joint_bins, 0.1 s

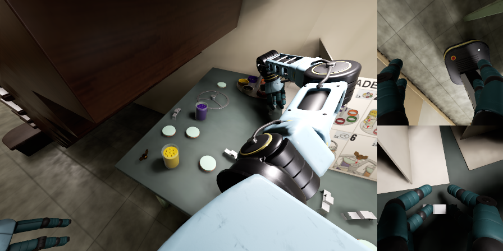R joints 32 106 -55 61 -94 102 42, 135 -742 47, -57 -6 -82, -10 100 0, 23, tips 19 -20 131, 19 19 130, -19 19 130, -19 -19 130. L joints 87 58 -78 129 -85 98 -39, 364 178 50, 0 0 -100, -34 -94 0, 112, tips 19 66 131, 19 -66 131, -19 -66 131, -19 66 131. Torso joints 518. Base. Head -47 46. Camera 107 -60 439, 47 -51 -72, -73 -68 0

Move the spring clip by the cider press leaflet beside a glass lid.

128 128 128 128 128 128 128 41 128 133 129 128 123 128 128 124 128 128 133 128 128 128 128 128 128 128 128 255 128 128 128 128 128 128 128 128 128 128 128 128 128 128 128 128 128 128
